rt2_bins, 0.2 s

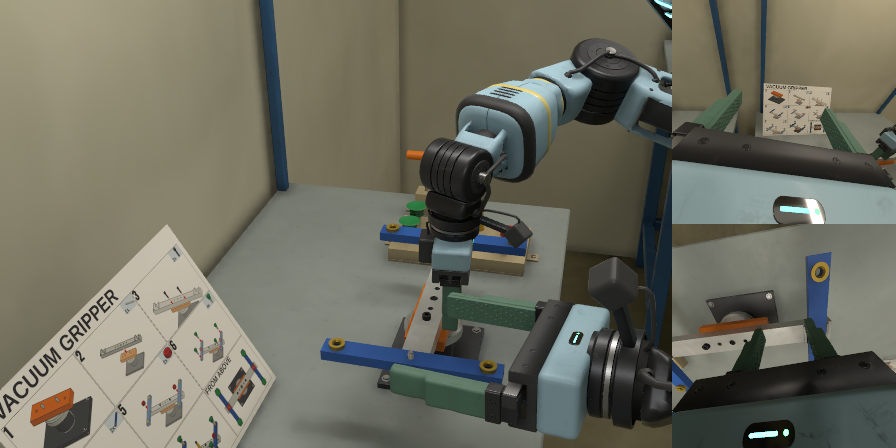R 531 -31 188, 1 0 -100, -11 99 0, 56. L 472 370 437, 98 -16 -8, -16 -98 -9, 110. Base. Camera 373 870 825, 29 -83 -48, -95 -31 -5

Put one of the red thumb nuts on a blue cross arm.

0 126 92 136 128 127 145 136 128 128 128 128 128 128 0 128 128 128
